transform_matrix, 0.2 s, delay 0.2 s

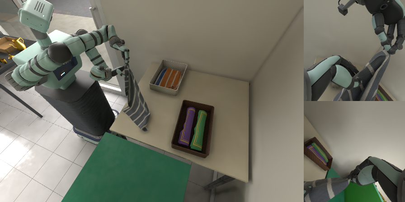R 552 68 356, 31 -48 -82, 85 -25 46, 0, tips 11 39 103, 18 37 104, 3 37 104. L 540 86 255, 97 -12 -21, -13 -99 0, 12, tips 13 -26 104, 17 -51 105, 3 -51 105. Base. Camera 951 -458 838, -28 54 -79, 92 38 -7
right matrix: 0.428 0.850 0.306 0.552 0.839 -0.249 -0.483 0.068 -0.335 0.464 -0.820 0.356; gripper: 0.000; thumb: 0.011 0.039 0.103; index: 0.018 0.037 0.104; middle: 0.003 0.037 0.104
left matrix: 0.211 -0.126 0.969 0.540 -0.027 -0.992 -0.123 0.086 0.977 0.000 -0.212 0.255; gripper: 0.012; thumb: 0.013 -0.026 0.104; index: 0.017 -0.051 0.105; middle: 0.003 -0.051 0.105
base: 0.000 0.000 0.000

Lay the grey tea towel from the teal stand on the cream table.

right matrix: 0.428 0.850 0.306 0.552 0.839 -0.249 -0.484 0.068 -0.335 0.464 -0.820 0.356; thumb: 0.018 0.071 0.080; index: 0.013 0.014 0.088; middle: 0.004 0.026 0.097
left matrix: 0.211 -0.126 0.969 0.539 -0.027 -0.992 -0.123 0.081 0.977 0.000 -0.213 0.250; gripper: 0.000; thumb: 0.014 -0.043 0.099; index: 0.017 -0.039 0.101; middle: 0.004 -0.044 0.103
